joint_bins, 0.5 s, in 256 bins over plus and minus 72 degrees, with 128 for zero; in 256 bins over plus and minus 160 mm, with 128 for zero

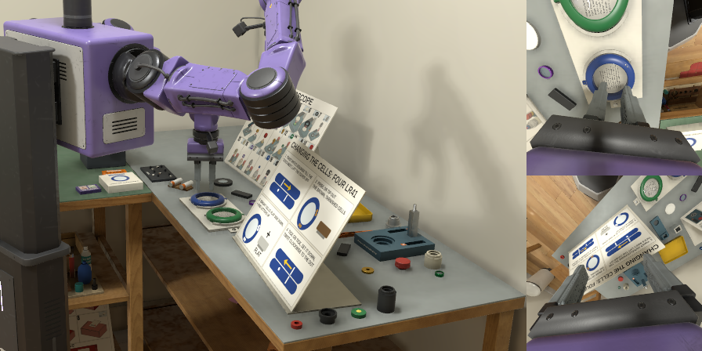R joints 146 91 68 131 48 154 -146, 322 -343 382, 0 0 -100, 80 60 0, 94. L joints 91 14 63 96 67 76 -71, 430 2 57, 0 1 -100, -75 67 1, 26. Torso joints 790. Base. Camera -912 -1469 742, 69 65 -31, 69 -72 4

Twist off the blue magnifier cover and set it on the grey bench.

128 128 128 128 128 128 127 255 128 127 128 128 128 128 128 71 128 128 128 128
